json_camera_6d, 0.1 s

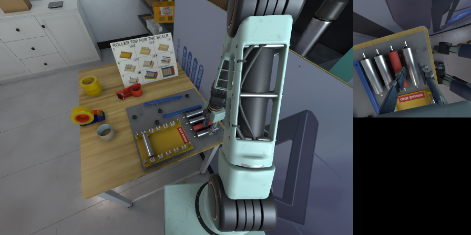R 174 57 795, 1 60 80, 39 74 -55, 41. Camera 735, 0 -60 -80
{"arm": {"position": [0.174, 0.057, 0.795], "rotation": [0.921, -0.318, 0.224, 0.389, 0.738, -0.552], "gripper": 0.041}}

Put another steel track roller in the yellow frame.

{"arm": {"position": [0.174, 0.068, 0.807], "rotation": [0.921, -0.318, 0.224, 0.389, 0.739, -0.550], "gripper": 0.041}}
